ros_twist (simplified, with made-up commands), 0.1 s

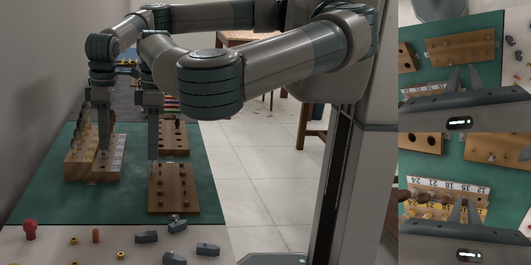R 631 58 75, 0 0 -100, -1 100 0, 17. L 499 179 104, 0 0 -100, -1 100 0, 27. Base. Camera 489 1169 522, -10 -93 -34, -100 8 5

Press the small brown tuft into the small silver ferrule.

right_twist: {linear: {x: 0.001, y: 0.000, z: 0.004}, angular: {x: 0.00, y: 0.00, z: 0.00}}
right_gripper: {position: 0.028}
left_twist: {linear: {x: 0.000, y: 0.000, z: 0.000}, angular: {x: 0.00, y: 0.00, z: 0.00}}
left_gripper: {position: 0.027}
cmd_vel: {linear: {x: 0.000, y: 0.000}, angular: {z: 0.00}}
